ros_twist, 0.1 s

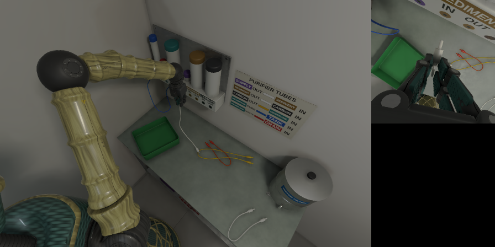R 734 -408 369, 6 -5 -100, -61 -79 0, 13. Base. Camera 18 -454 1174, 57 3 -82, -5 -100 -7

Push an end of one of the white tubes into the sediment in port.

twist: {linear: {x: 0.056, y: -0.003, z: -0.078}, angular: {x: 0.00, y: 0.06, z: -0.40}}
gripper: {position: 0.000}
cmd_vel: {linear: {x: 0.000, y: 0.000}, angular: {z: 0.00}}
